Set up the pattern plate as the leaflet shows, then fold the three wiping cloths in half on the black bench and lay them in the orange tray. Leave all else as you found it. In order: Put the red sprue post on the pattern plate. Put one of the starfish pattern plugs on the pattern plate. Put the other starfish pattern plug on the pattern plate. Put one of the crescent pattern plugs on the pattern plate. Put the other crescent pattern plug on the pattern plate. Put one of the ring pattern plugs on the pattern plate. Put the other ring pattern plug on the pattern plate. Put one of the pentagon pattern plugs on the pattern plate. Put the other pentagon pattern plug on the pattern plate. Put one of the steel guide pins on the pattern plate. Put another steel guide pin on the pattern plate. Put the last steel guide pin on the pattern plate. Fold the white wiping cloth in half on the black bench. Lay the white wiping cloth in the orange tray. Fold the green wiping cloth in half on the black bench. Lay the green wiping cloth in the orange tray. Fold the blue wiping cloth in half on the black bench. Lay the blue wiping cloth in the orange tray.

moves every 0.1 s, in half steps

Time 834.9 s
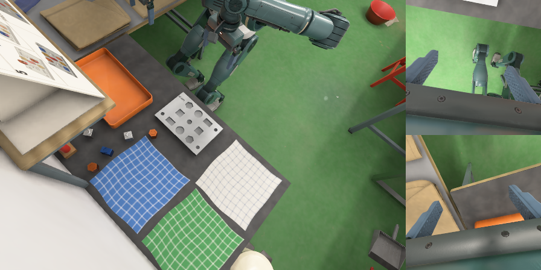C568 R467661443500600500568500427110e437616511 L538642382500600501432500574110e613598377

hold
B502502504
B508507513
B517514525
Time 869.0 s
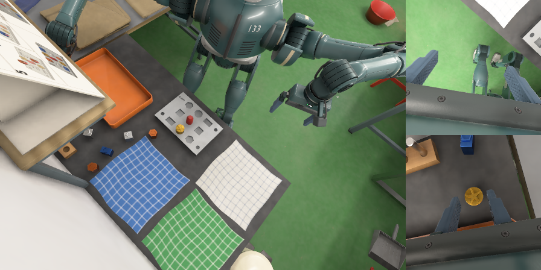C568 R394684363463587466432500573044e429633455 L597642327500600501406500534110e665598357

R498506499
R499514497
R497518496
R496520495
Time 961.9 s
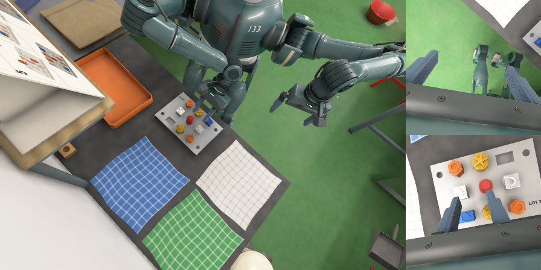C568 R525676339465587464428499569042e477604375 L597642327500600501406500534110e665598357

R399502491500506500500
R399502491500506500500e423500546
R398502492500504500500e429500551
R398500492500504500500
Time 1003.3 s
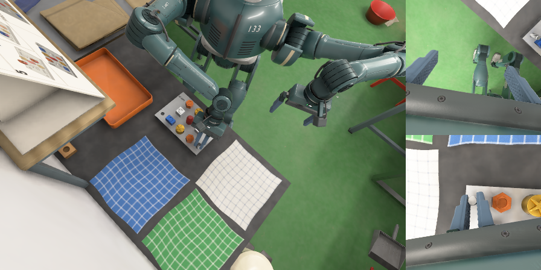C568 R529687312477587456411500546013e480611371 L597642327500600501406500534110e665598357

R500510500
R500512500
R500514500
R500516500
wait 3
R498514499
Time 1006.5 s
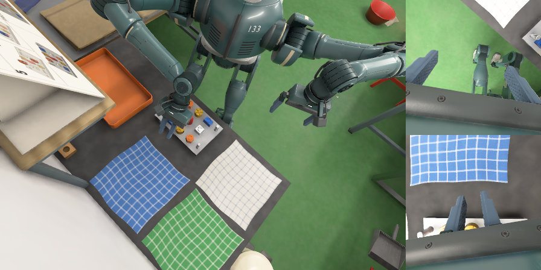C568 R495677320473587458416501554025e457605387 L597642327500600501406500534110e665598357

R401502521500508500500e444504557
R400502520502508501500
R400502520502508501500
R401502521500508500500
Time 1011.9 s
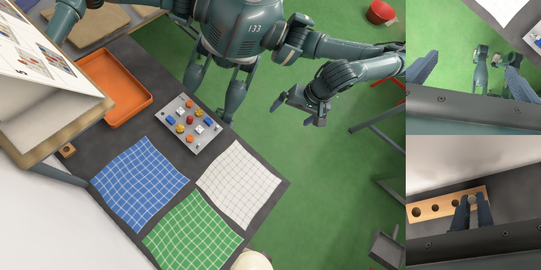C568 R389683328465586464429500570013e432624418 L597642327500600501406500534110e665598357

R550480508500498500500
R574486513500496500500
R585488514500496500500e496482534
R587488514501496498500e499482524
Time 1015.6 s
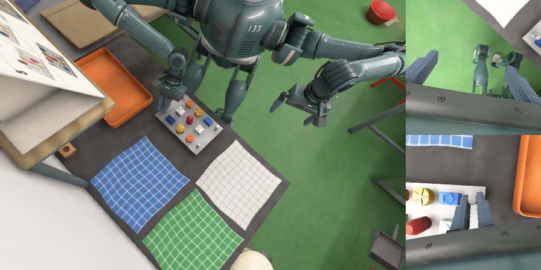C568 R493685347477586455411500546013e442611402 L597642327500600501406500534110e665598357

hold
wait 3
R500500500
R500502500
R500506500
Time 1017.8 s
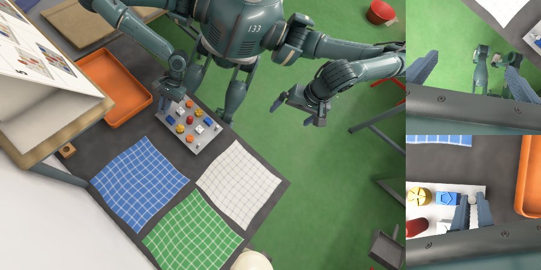C568 R493687347477586455411500546012e442612401 L597642327500600501406500534110e665598357

hold
hold
hold
R500500500500500500527
hold
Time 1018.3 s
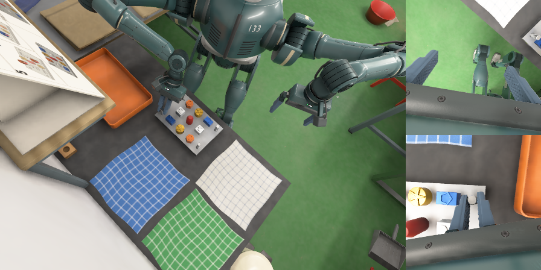C568 R493687346477586455411500546019e442612401 L597642327500600501406500534110e665598357

hold
hold
hold
hold
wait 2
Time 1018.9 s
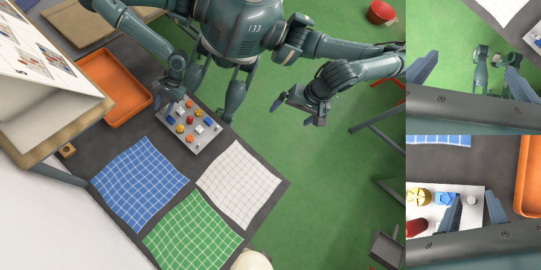C568 R493687347477586455411500546039e442612401 L597642327500600501406500534110e665598357

R503494499
R503488499e503488504
R503476499e503482508
R502468501e501482512
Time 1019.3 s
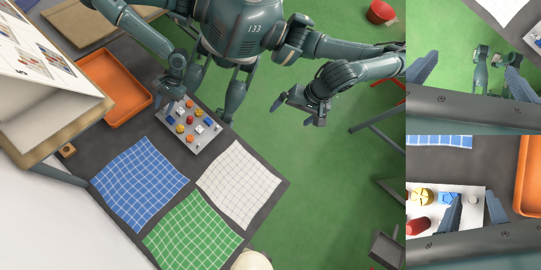C568 R493684347477586455411500546040e442610402 L597642327500600501406500533110e665598357

R501462498503498499500e500482513
R501458494504494497500e497480519
R504456488507484495500
R506456485512476495500
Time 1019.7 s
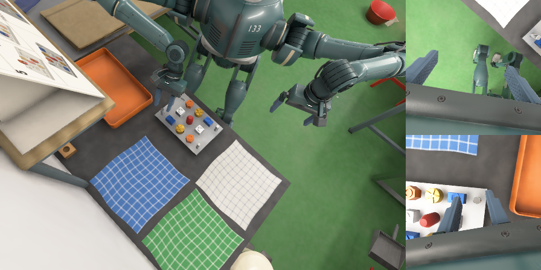C568 R494675345481588457409500540040e442606406 L597642327500600501406500534110e665598357

R506460483513474496500
R506466483513476496500
R505476487508482497500
R503486490505488498500
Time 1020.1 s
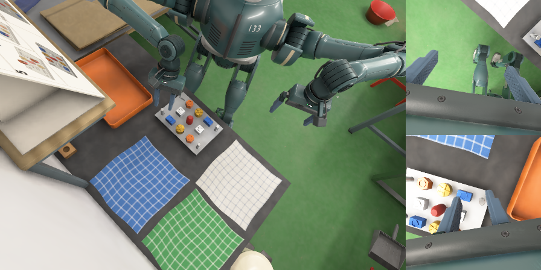C568 R495667342491592463403500524040e441605408 L597642327500600501406500534110e665598357

R502494496503494499500
hold
hold
hold
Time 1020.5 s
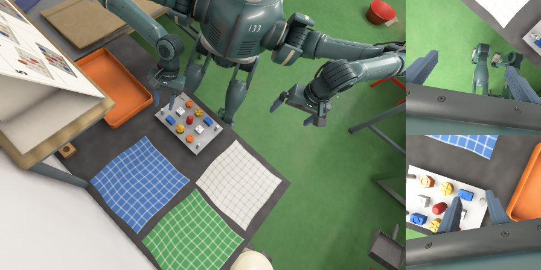C568 R495667341492593463402500521040e441605408 L597642327500600501406500534110e665598357

B501501499
B502505496
B504511492
B506517488
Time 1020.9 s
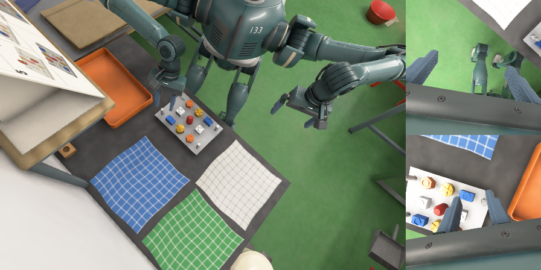C568 R496667340491593463403500523040e443605408 L598642324500600501406500535110e666598355

B508522485
B510527481
B512530478
B513532477
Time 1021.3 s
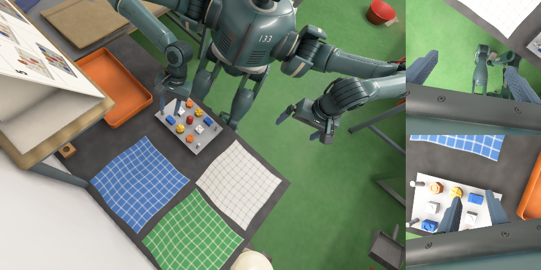C568 R500667336489593464404500529040e451605407 L601642314500600501409500541110e670598341

B513533476
B514534475
B514534475
B513533476
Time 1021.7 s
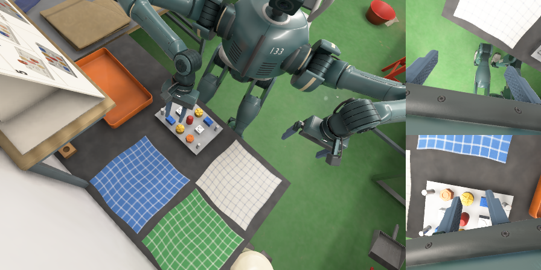C568 R505667330486593465407500536040e461605405 L604642300500600501412500548110e675598322

B512531477
B511528479
B509524482
B507519486
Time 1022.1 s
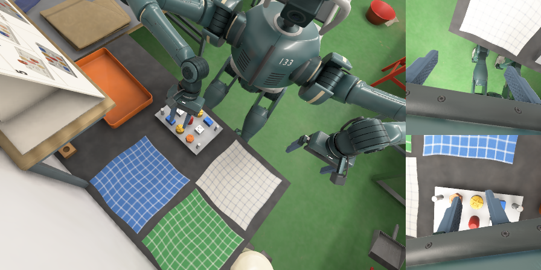C568 R509667325484593466409500542040e470605402 L605642289500600501415500553110e678598306

B505514490
B503508494
hold
hold
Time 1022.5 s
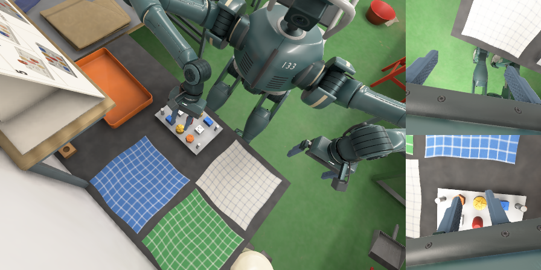C568 R509667324484593466410500543040e473605401 L605642287500600501416500554110e679598301

hold
hold
hold
R507500499500496500500 L500504500501496498500
R517502498500490500500 L500510500503490499491
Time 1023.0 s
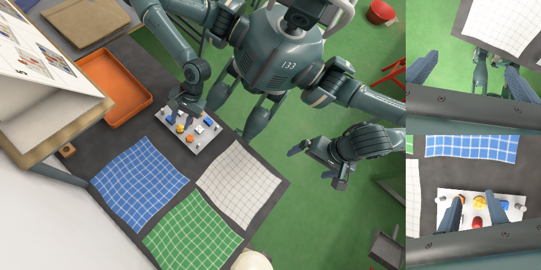C568 R510667324484593466409500542040e473605401 L605642287501600501415500553110e678598301

R530504495500482500500 L500518500505480498500
R542504492500476500500 L500524500506472497490e497516487
R549506492503472499500 L501526498506468497500e498520486
R552508491503468499500 L501528498508466497493e500514491
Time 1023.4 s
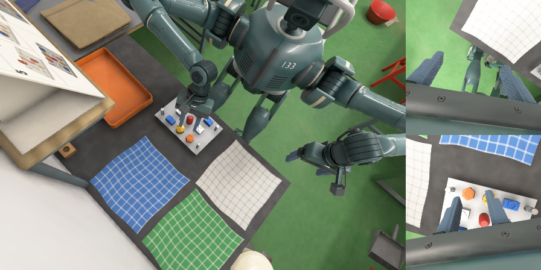C568 R519668323490593465403500526040e474605397 L605647287502600505407500536094e678600299

R552506491500468500500 L500528500508464497500e500508496
R551506493500470500500 L500530500507466499493e502508496
R551506493500470500500 L501530498509466500500
R554506492501468498500 L499530497509466500493
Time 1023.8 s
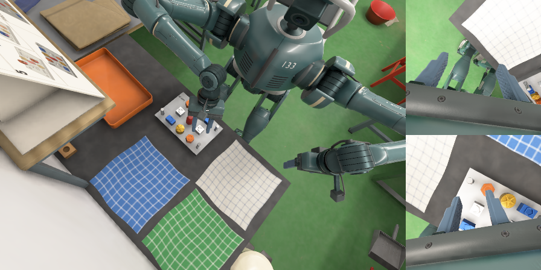C568 R530669321499593464400500502040e476605391 L605654287501599513400500509079e678603298

R554506492501468498500 L499528497509466500500
R551506493502470501500 L501528498509466500493e510528494
R551506493500470500500 L501528498508466502500e512530495
R552506491500470500500 L501530498508466502493e515530497
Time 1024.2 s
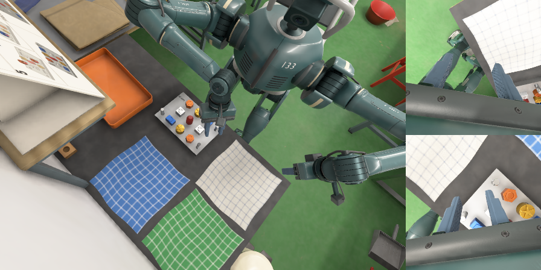C568 R542670319508593465402500478040e479606384 L605660286497598519401500483065e680608296

R551506493502468501500 L501528498508466502500
R553506493502468501500 L501530498509466505493
R553506493501470498500 L501530498509466505500
R551510493501470498500 L501532498507466504494e519534503
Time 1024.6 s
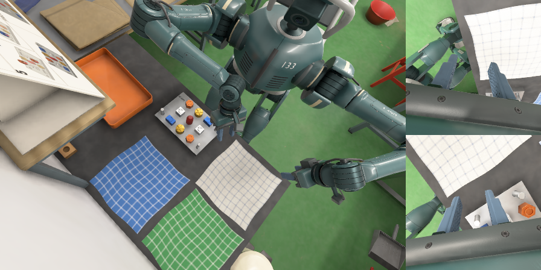C568 R554672318515594469411500455040e483608376 L606667286489596524410500457051e684613297

R549518492500468500500e523508465 L502538496507466504500e520538506
R550526494500468500500 L502546496507466504500e521536507
R544536498500474500500 L501552498504470505500e519534507
R534544500500478500500 L501554498503476504500e517532506
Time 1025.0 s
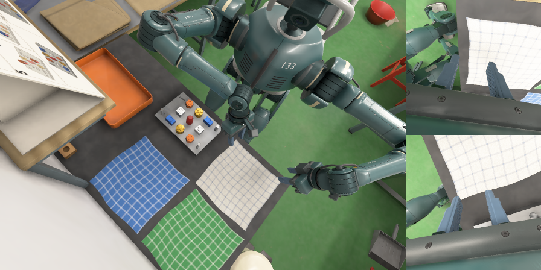C568 R564678317522594474423500436040e488611368 L606676286480595524423500436045e688621298

R527546500500480500500 L501552498503480504500e512522506
R520544501500484500500 L501548498503484504494e511518505
R513532500500490500500 L501534498502490501500e506518501
R509520500500494500500 L501522498500494500500e502508501
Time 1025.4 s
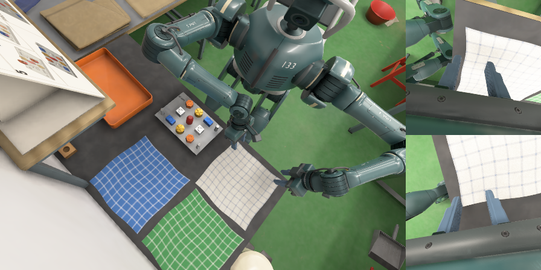C568 R569687317525594477432500427040e491616363 L606686285475594524431500427039e690626299

R504510500 L500510500e502504501
hold
hold
hold
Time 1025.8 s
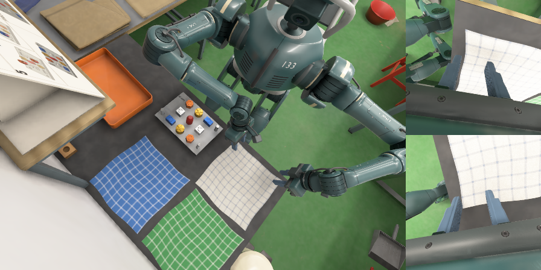C568 R570688317525594477432500426040e491617362 L606688285475594523432500426039e690627299

hold
hold
R500504500 L501504498
R501508498 L499508497
R502514496 L497514494
